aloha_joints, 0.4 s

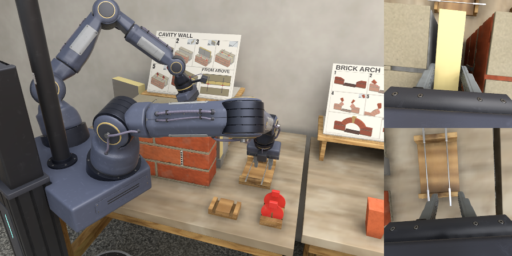R joints 64 63 55 90 -77 42 -6, 534 -388 102, 34 15 -93, 39 -92 0, 39. L joints -22 54 9 89 -27 34 -21, 509 -81 216, 17 -28 -95, -92 -38 -6, 49. Torso joints 563. Base. Camera -399 -891 766, 66 61 -44, 67 -74 -2
[-0.383, 0.937, 0.155, 1.545, -0.477, 0.590, -0.365, 0.45, 1.117, 1.091, 0.952, 1.569, -1.346, 0.730, -0.105, 0.36, 0.563, 0.000, 0.000, 0.000]

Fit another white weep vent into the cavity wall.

[-0.390, 0.900, 0.165, 1.542, -0.469, 0.626, -0.367, 0.46, 1.117, 1.090, 0.952, 1.572, -1.347, 0.730, -0.103, 0.36, 0.563, 0.000, 0.000, 0.000]
